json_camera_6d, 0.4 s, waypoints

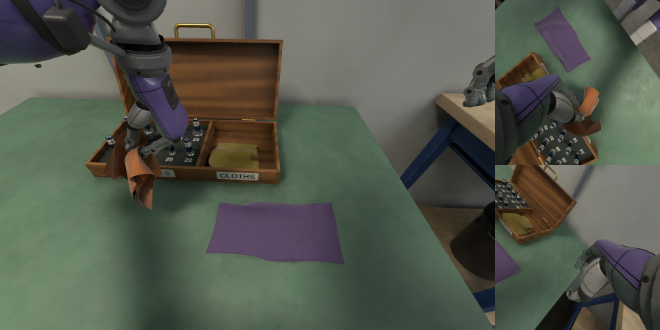R 343 -76 273, -1 69 72, -27 -69 67, 46, tips 15 16 124, 21 78 125, 4 78 125, -12 77 122. L -184 -28 339, -72 48 51, -70 -51 -50, 0, tips 14 -38 125, 22 -53 126, 2 -50 126, -12 -47 122. Base. Head 3 46. Camera 393, 0 -70 -71
{"right": {"position": [0.343, -0.076, 0.273], "rotation": [-0.964, 0.188, -0.189, -0.266, -0.695, 0.668], "gripper": 0.046, "thumb": [0.015, 0.016, 0.124], "index": [0.021, 0.078, 0.125], "middle": [0.004, 0.078, 0.125], "ring": [-0.012, 0.077, 0.122]}, "left": {"position": [-0.184, -0.028, 0.339], "rotation": [-0.022, 0.715, -0.699, -0.698, -0.512, -0.502], "gripper": 0.000, "thumb": [0.014, -0.038, 0.125], "index": [0.022, -0.053, 0.126], "middle": [0.002, -0.050, 0.126], "ring": [-0.012, -0.047, 0.122]}, "base": [0.000, 0.000, 0.000], "head": [0.050, 0.797]}

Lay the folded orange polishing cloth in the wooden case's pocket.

{"right": {"position": [0.344, -0.078, 0.278], "rotation": [-0.964, 0.185, -0.191, -0.266, -0.691, 0.672], "gripper": 0.047, "thumb": [0.015, 0.015, 0.124], "index": [0.021, 0.078, 0.125], "middle": [0.004, 0.077, 0.125], "ring": [-0.013, 0.078, 0.123]}, "left": {"position": [-0.183, -0.029, 0.344], "rotation": [-0.021, 0.711, -0.703, -0.696, -0.515, -0.500], "gripper": 0.000, "thumb": [0.019, -0.073, 0.108], "index": [0.019, -0.031, 0.117], "middle": [0.004, -0.040, 0.121], "ring": [-0.012, -0.047, 0.122]}, "base": [0.041, -0.011, 0.002], "head": [0.051, 0.799]}
